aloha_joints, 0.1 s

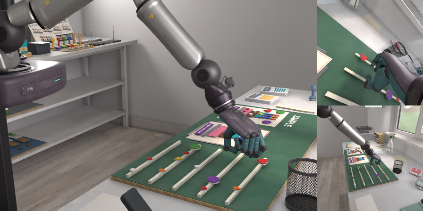R joints -24 65 -21 74 18 12 12, 701 109 790, -6 1 -100, 99 -15 -6, 16, tips 17 25 106, 17 69 108, 6 43 74, -10 40 66, -22 39 60. Torso joints 692. Camera 871 -883 1216, -36 89 -28, 93 37 -1
[-0.422, 1.143, -0.368, 1.299, 0.316, 0.206, 0.215, 0.16, 0.017, 0.025, 0.106, 0.017, 0.069, 0.108, 0.006, 0.043, 0.074, -0.010, 0.040, 0.066, -0.022, 0.039, 0.060, 0.692]

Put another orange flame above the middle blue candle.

[-0.224, 1.115, -0.248, 1.330, 0.271, 0.129, 0.085, 0.16, 0.017, 0.026, 0.107, 0.017, 0.069, 0.108, 0.006, 0.044, 0.074, -0.010, 0.040, 0.066, -0.021, 0.039, 0.060, 0.692]
